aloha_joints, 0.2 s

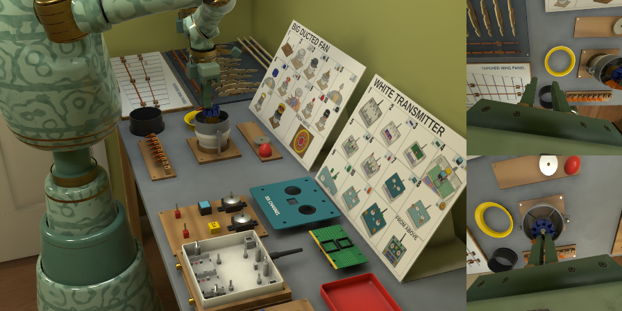R joints 104 15 -127 109 -107 65 -111, 367 -65 145, -1 -1 -100, 7 -100 1, 5. L joints 91 40 -102 115 111 -94 91, 392 151 195, 0 -1 -100, -24 -97 1, 28. Torso joints 446. Base. Camera 1 -1579 859, 24 84 -49, 95 -29 -3
[1.592, 0.693, -1.778, 2.013, 1.939, -1.637, 1.586, 0.26, 1.818, 0.259, -2.209, 1.909, -1.872, 1.134, -1.939, 0.05, 0.446, 0.000, 0.000, 0.000]

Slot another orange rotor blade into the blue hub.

[1.592, 0.693, -1.778, 2.013, 1.939, -1.637, 1.586, 0.26, 1.806, 0.259, -2.203, 1.902, -1.880, 1.141, -1.867, 0.05, 0.446, 0.000, 0.000, 0.000]
